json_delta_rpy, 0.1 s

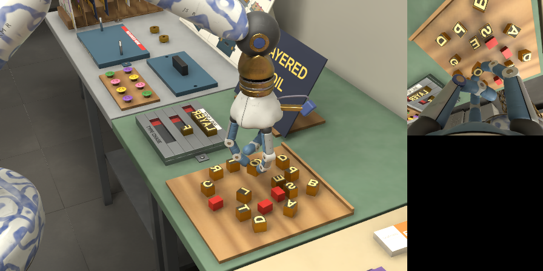R 521 -283 64, 0 0 -100, -100 -5 0, 29, tips 0 28 103, 18 11 147, -16 9 147. Base. Camera -186 -798 689, 62 56 -54, 65 -76 -4

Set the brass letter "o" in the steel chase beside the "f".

{"arm": {"position": {"x": 5.0, "y": 21.3, "z": 1.3}, "rotation": {"roll": 0.0, "pitch": -0.1, "yaw": 5.4}, "grip": 0.10}}
